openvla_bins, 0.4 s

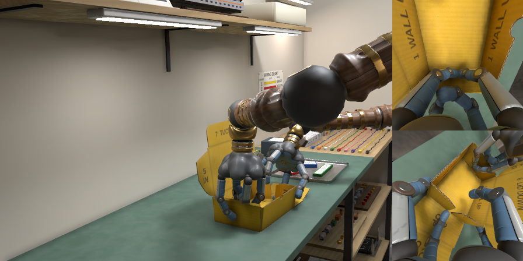R 245 188 1365, -45 74 -50, -81 -10 58, 159, tips 0 -91 180, 50 0 179, 1 87 178, -38 -6 181. L 127 235 1187, 0 99 13, 98 -2 18, 16, tips 0 12 178, 12 1 179, 0 -23 179, 27 0 107. Base. Camera 472, -3 -99 -17

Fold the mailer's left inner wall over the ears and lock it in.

128 128 128 128 128 128 187 128 128 128 128 128 128 128 128 128 128 128 128 128 136 129 122 128 132 0 128 124 125 128 128 128 122 127 128 128 128 127 128 128 128
